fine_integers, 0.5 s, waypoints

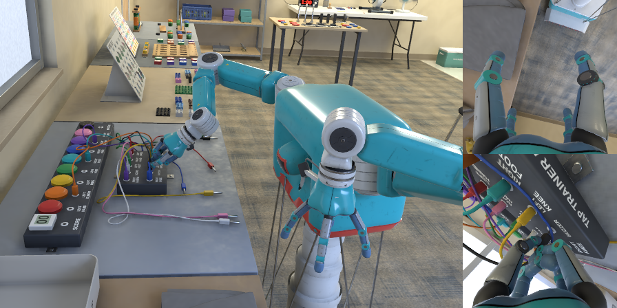R 499 -254 857, 74 -10 -66, 10 99 -4, 8, tips 0 -6 125, -12 0 96, 0 15 123, 18 0 75. L 234 458 1025, 0 0 -100, -50 -86 0, 126, tips 0 73 123, 73 0 123, 0 -73 123, -73 0 123. Base. Camera 577 1105 1506, -22 -89 -41, -98 21 6
49864,-25450,85701,872,22931,-982,759,0,-573,12545,-1157,0,9585,0,1526,12324,1764,0,7542,23398,45817,102501,30319,-8158,-41,12610,0,7273,12312,7278,0,12309,0,-7277,12310,-7279,0,12309,0,0,0

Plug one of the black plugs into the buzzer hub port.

49257,-25685,84027,859,22995,-1000,0,0,1614,11035,-1792,0,8397,0,-939,10866,1728,0,7975,23407,45820,102521,30321,-8155,-36,12610,0,7273,12312,7279,0,12309,0,-7277,12310,-7280,0,12308,8,0,0
